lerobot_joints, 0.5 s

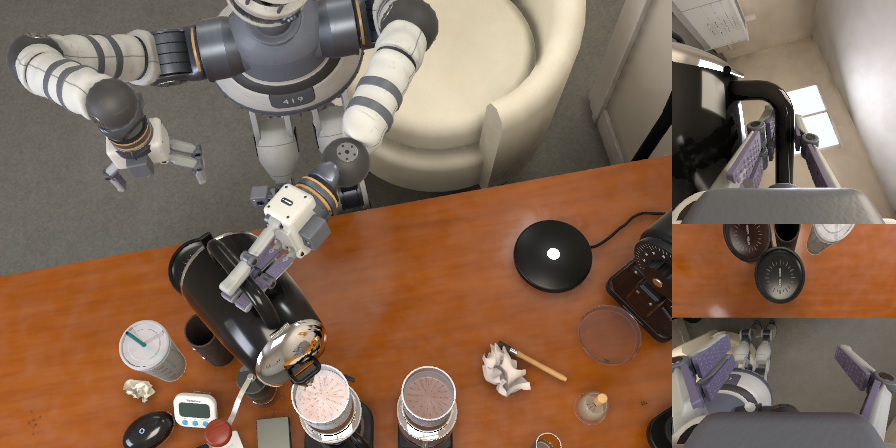R joints 169 38 65 86 -44 -110 45, 345 -221 1127, 0 0 -100, 0 -100 0, 120. L joints 159 3 42 59 73 -13 -22, 620 -86 1297, 69 -72 6, -21 -12 97, 19. Torso joints 405. Camera 968 73 2215, -41 -2 -91, 15 98 -9
{"right_j1.pos": 169.4, "right_j2.pos": 38.1, "right_j3.pos": 64.6, "right_j4.pos": 85.7, "right_j5.pos": -44.4, "right_j6.pos": -110.0, "right_j7.pos": 44.9, "right_grip.pos": 100, "left_j1.pos": 159.1, "left_j2.pos": 2.8, "left_j3.pos": 41.6, "left_j4.pos": 59.2, "left_j5.pos": 72.6, "left_j6.pos": -13.3, "left_j7.pos": -21.7, "left_grip.pos": 16, "t1.pos": 404.7}

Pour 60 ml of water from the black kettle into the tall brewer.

{"right_j1.pos": 169.4, "right_j2.pos": 38.2, "right_j3.pos": 64.6, "right_j4.pos": 85.9, "right_j5.pos": -44.4, "right_j6.pos": -109.9, "right_j7.pos": 45.0, "right_grip.pos": 100, "left_j1.pos": 159.5, "left_j2.pos": 2.7, "left_j3.pos": 40.9, "left_j4.pos": 59.2, "left_j5.pos": 72.6, "left_j6.pos": -13.7, "left_j7.pos": -20.4, "left_grip.pos": 0, "t1.pos": 405.2}
